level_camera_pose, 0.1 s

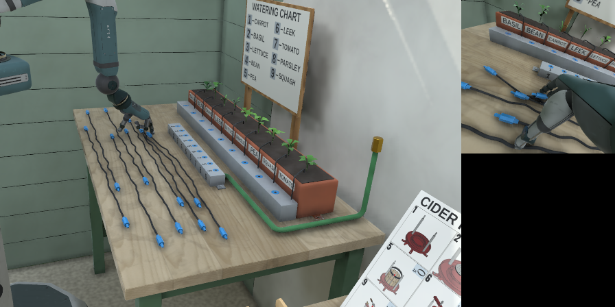R -310 582 1535, -18 93 31, 97 11 21, 72, tips 15 -12 123, 15 106 124, 6 44 74. Base. Camera 1427, 2 39 92, 100 -6 0
R422646634482593531597511521072t500500500i500500500m500500500 B500500500

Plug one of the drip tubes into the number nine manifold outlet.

R422646634482593531597512521072i501500501
